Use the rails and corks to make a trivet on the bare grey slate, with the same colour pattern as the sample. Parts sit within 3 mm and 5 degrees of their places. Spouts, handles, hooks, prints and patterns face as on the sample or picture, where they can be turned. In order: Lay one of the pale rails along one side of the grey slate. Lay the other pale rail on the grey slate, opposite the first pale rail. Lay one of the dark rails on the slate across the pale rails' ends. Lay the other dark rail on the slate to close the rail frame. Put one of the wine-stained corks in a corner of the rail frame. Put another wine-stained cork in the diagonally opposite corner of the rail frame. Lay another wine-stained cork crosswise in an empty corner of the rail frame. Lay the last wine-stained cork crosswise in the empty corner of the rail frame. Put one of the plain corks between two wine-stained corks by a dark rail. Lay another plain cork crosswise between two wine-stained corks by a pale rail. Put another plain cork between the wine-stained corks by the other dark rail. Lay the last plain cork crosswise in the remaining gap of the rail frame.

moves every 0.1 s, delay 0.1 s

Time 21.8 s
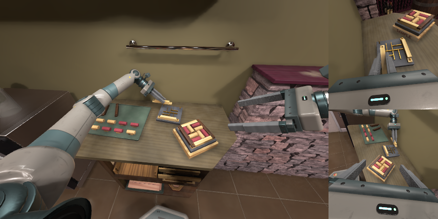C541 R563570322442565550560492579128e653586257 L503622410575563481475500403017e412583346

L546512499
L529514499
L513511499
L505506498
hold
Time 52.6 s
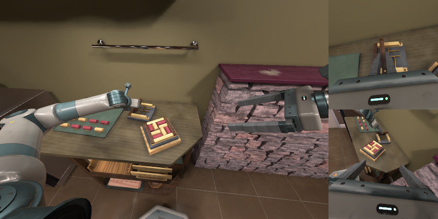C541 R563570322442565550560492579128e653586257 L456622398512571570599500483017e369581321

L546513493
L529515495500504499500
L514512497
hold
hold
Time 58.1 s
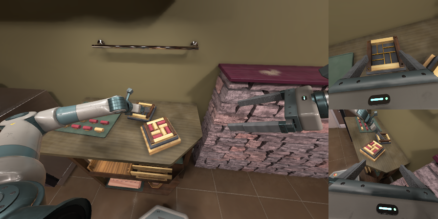C541 R563570322442565550560492579128e653586257 L457628394517571569597500476116e366583318

L500517499
L499518498
L499522497
L499526497
L499527496
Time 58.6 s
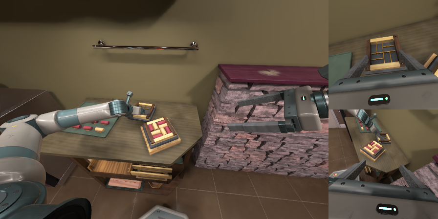C541 R563570322442564550560492579128e653587258 L457630396518568571597499476116e366585318

L499528496
hold
hold
L497527497
hold
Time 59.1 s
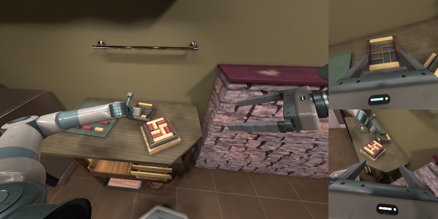C541 R563570323442564550560492579128e652587259 L458630396518566573597500476116e366586318

hold
L496529498
L495530498
L495531498
L494532497
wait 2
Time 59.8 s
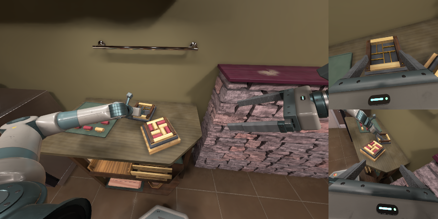C541 R563570323442564550560492579128e652587259 L457630396518565573597500476116e365586318

hold
hold
hold
L497533498492500502500
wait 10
L498515496e504496506
L499498496
L497487496
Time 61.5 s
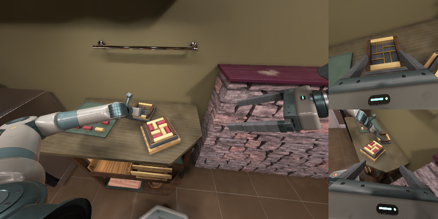C541 R563570323442564550560492579128e652587259 L457630396519566573597500475116e365586317

L491479496
L474472490498499500500
L454473482500498500460
L439482478500497500460
L431491477500497500460
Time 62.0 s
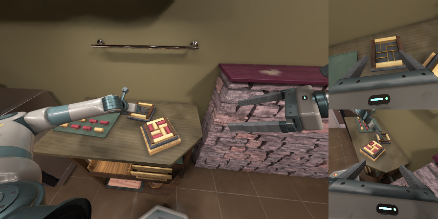C541 R563570322442565550560492579128e653586257 L450623391517570569597500476116e360579312

L428497477
L427499476499497500500
L427500475
L428502475500497500463
L434510477
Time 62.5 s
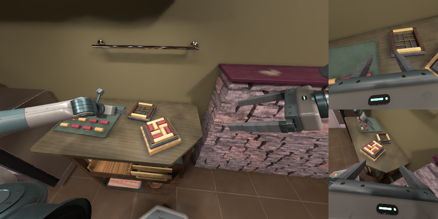C541 R563570322442565550560492579128e653587257 L422621383514571569598499480076e343563288

L443517481500498501500
L460522486
L476521492
L489516495500499500500
hold
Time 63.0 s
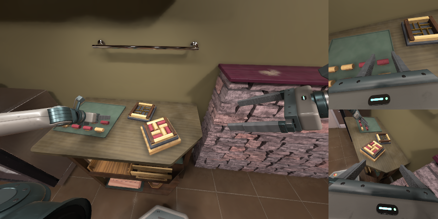C541 R564570322442565550560492579128e653587258 L402628376513571570598500482061e338550272

hold
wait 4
L501499499
hold
L502499500
hold
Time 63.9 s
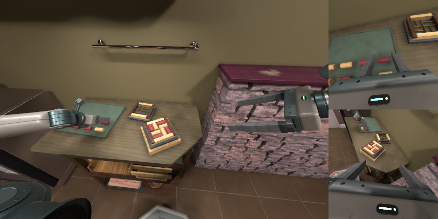C541 R563570322442565550560492579128e653587257 L400630376512571570599500483061e338550272

hold
L500499499
hold
L500500498
L499504498
L499508498
L499510499
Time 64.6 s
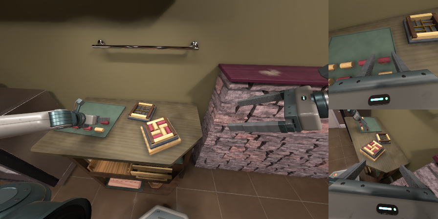C541 R563570322442565550560492579128e653587257 L400630376512570570599500483061e338550272

L500510499
L500507499
hold
hold
hold
